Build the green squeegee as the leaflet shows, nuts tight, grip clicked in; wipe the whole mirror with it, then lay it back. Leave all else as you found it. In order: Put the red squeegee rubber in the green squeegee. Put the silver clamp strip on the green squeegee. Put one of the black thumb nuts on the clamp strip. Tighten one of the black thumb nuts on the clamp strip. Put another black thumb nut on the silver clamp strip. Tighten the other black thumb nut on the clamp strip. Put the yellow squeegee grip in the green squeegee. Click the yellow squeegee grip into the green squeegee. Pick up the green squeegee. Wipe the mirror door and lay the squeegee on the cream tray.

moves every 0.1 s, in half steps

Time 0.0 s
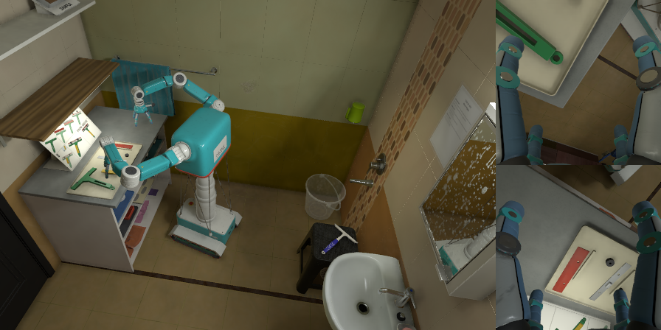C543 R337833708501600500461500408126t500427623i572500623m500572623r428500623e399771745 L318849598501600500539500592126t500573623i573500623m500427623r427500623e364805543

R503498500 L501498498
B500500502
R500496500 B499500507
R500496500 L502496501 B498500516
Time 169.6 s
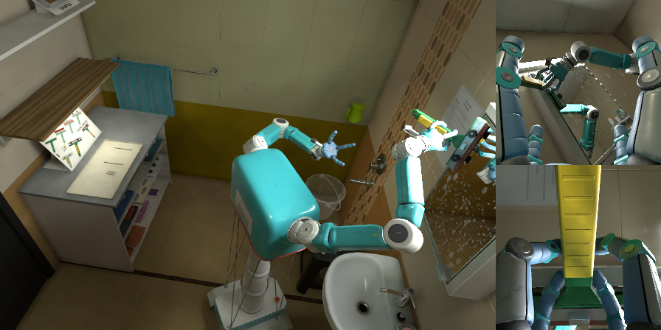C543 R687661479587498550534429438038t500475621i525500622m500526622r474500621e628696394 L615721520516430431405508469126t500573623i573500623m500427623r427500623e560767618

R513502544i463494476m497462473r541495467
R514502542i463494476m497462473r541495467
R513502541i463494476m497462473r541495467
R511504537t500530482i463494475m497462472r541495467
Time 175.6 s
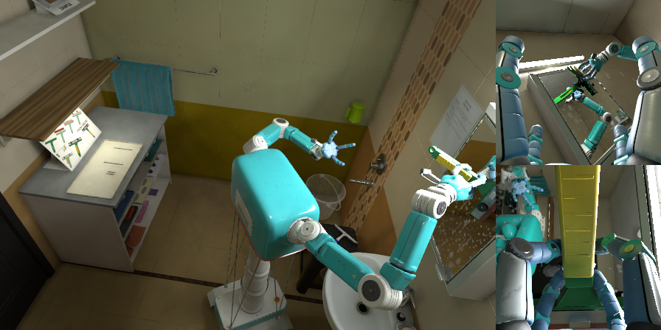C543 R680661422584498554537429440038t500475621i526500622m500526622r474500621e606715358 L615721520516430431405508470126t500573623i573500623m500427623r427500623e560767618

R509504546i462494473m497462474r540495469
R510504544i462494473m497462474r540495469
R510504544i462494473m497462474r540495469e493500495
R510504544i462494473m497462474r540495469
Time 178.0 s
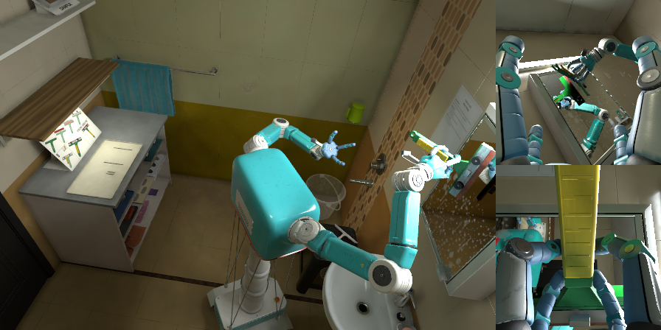C543 R674665444584498555537429440038t500475621i526500622m500526622r474500621e613707366 L615721521516430431405508470126t500573623i573500623m500427623r427500623e560767618

R488558430i462494473m497463475r540495470
R492562425i462494473m497463475r540495470
R491564427i462494473m497463475r540495470
R488562430i462494473m497463475r540495470e412582445
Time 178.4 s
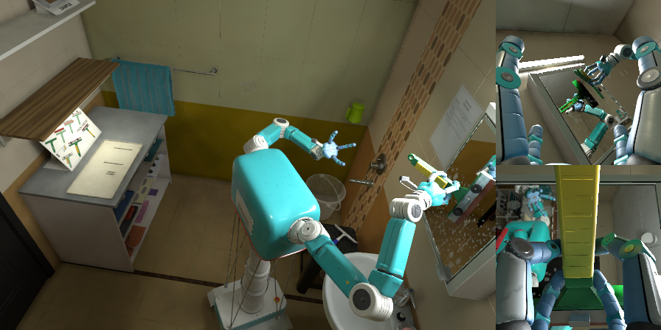C543 R671678426584498555537429440038t500475621i526500622m500526622r474500621e599720353 L616721520516430431405508470126t500573623i573500623m500427623r427500623e560767618

R488560430i462494473m497463475r540495470
R490560431i462494473m497463475r540495470
R496556440i462494473m497463475r540495470
R499544453i462494473m497463475r540495470
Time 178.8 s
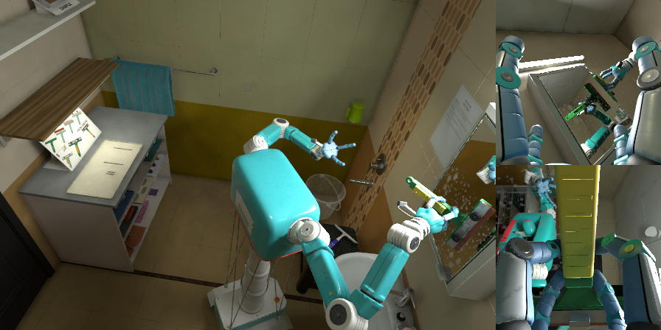C543 R669690410584498555538429440038t500475621i526500622m500526622r474500621e584733346 L616721520516430431405508470126t500573623i573500623m500427623r427500623e560767618

R514528470i462494473m497463475r540495470
R529514486i462494473m497463475r540495470
R536506501i462494473m497463475r540495470
R534502507i461494473m497463475r540495470
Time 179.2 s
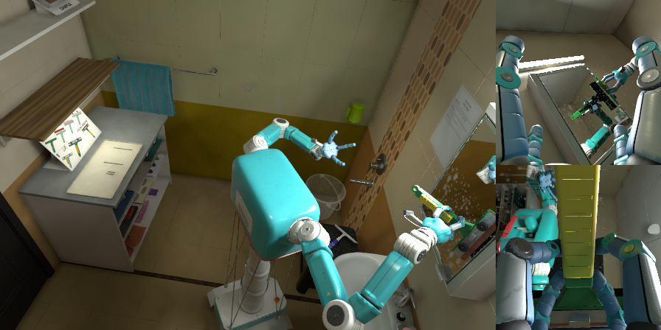C543 R675693406583498555538429440038t500475621i526500622m500526622r474500621e582735346 L616721520516430431405508470126t500573623i573500623m500427623r427500623e560767618

R526500511i461494472m497463475r540495470
R520500514i461494472m497463475r540495470
R512500521t500529482i461494472m497463475r540494470
R508500527i461494472m497463475r540494470
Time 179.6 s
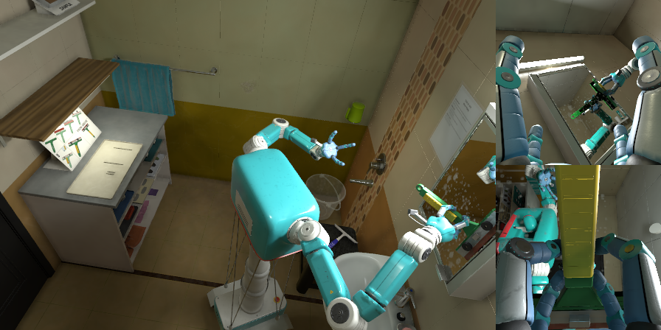C543 R678693407584498555538429440038t500475621i526500622m500526622r474500621e584733346 L615721520516430431405508470126t500573623i573500623m500427623r427500623e560767618

R506500526497498500500i461494472m497463475r540494471
Ri461494472m497463475r540494470
Ri461494472m497463475r540494471
Ri461494472m497463475r540494471
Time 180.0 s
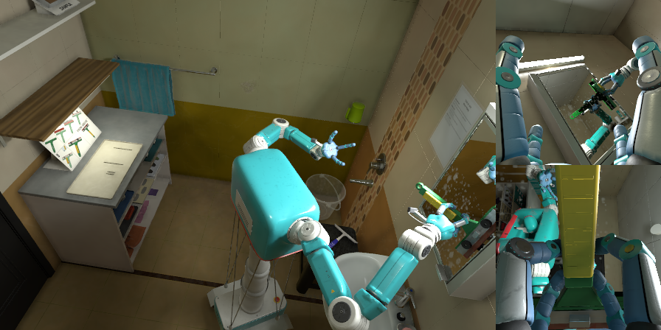C543 R678693408584499555538429440038t500475621i526500622m500526622r474500621e585732347 L615721520516430431405508470126t500573623i573500623m500427623r427500623e560767618

R502502514i461494472m497463475r540494471
R506502526i461494472m497463475r540494471
R507502539500500500500i461494472m497463475r540494471
R510502549i461494472m497463475r540494471
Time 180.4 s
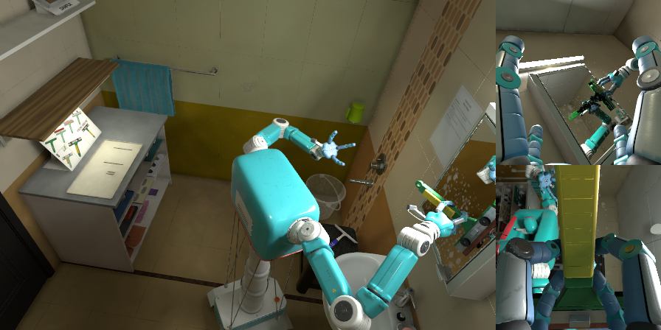C543 R679693412584499554537430440038t500475621i526500622m500526622r474500621e586731347 L615721520516430431405508470126t500573623i573500623m500427623r427500623e560767618

R509502553i461494472m497463475r540494471
R509502553497498500500i461494472m497463475r540494471
R509504553i461494472m497463475r540494471
R509504553i461494472m497463475r540494471
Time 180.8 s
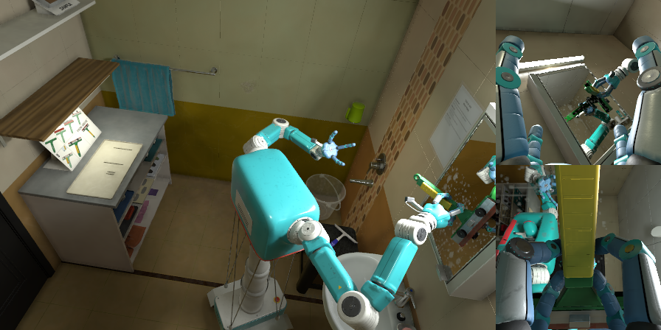C543 R680693420585499553537430440038t500475621i526500622m500526622r474500621e591727349 L615721520516430431405508470126t500573623i573500623m500427623r427500623e560767618

R509504553i461494472m497463475r540494471
R509504553i461494471m497463475r540494471
R509504553i461494471m497463475r540494471
R509504553i461494471m497463475r540494471
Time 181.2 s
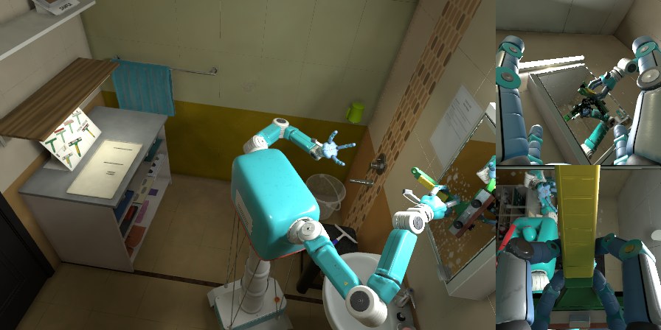C543 R681692428585499553537430440038t500475621i526500622m500526622r474500621e597723351 L615721520516430431405508470126t500573623i573500623m500427623r427500623e560767618

R510506551498498499500i461494471m497463475r540494471
R509506546i461494471m497463475r540494471
R507504539i461494471m497463475r540494471
R508504527i461494471m497463475r540494471
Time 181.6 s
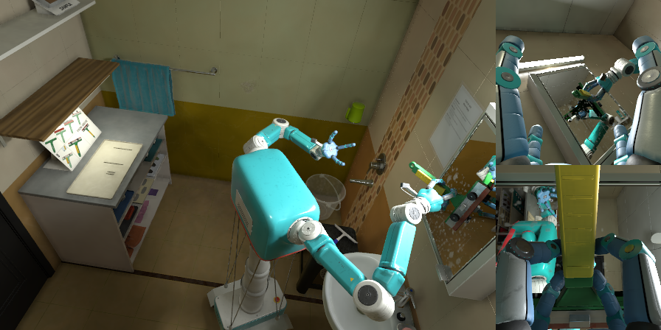C543 R682692436585499553537429440038t500475621i526500622m500526622r474500621e602720354 L616721520516430431405508470126t500573623i573500623m500427623r427500623e560767618

Ri461494471m497463475r540494471
Ri461494471m497463475r540494471
Ri461494471m497463475r540494471
R505504511i461494471m497463475r540494471
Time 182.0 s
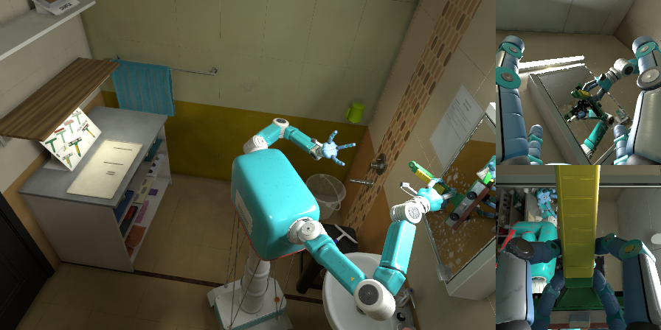C543 R682692436585499553537429440038t500475621i526500622m500526622r474500621e602720355 L615721520516430431405508470126t500573623i573500623m500427623r427500623e560767618

R507504522i461494471m497463475r540494471
R507504535i461494471m497463475r540494471
R509504543i461494471m497463475r540494471
R510504549i461494471m497463475r540494471
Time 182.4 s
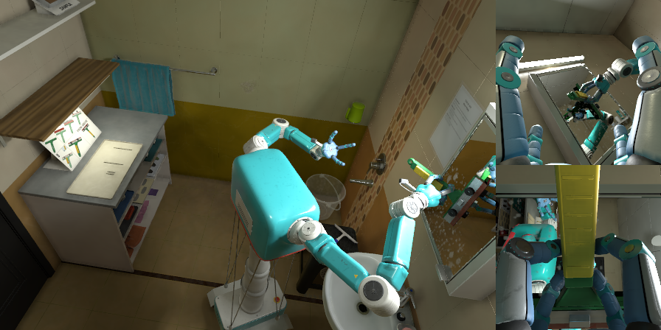C543 R682692442585499553537429440038t500475621i526500622m500526622r474500621e606718357 L616721520516430431405508470126t500573623i573500623m500427623r427500623e560767618

R511504547i461494472m497463476r540494472
R509502546i461494471m497463475r540494471
R509502546i461494471m497463476r540494472
R511504547i461494472m497463476r540494472
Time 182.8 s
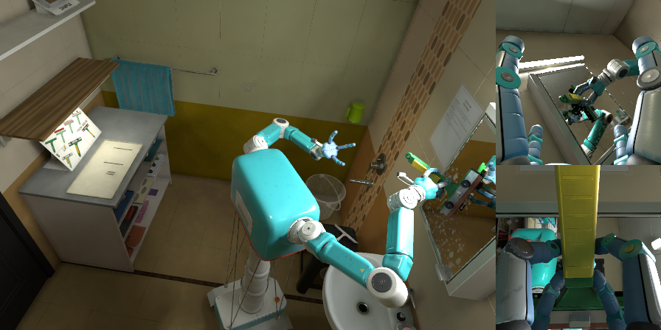C543 R684692450585499553537429440038t500475621i526500622m500526622r474500621e612715362 L616721520516430431405508470126t500573623i573500623m500427623r427500623e560767618

R511504547i461494471m497463475r540494471e499494502
R509502546i461494471m497463476r540494472e499496502
R509502546i461494471m497463476r540494472
R511506547t500528483i461494471m497463476r540494472
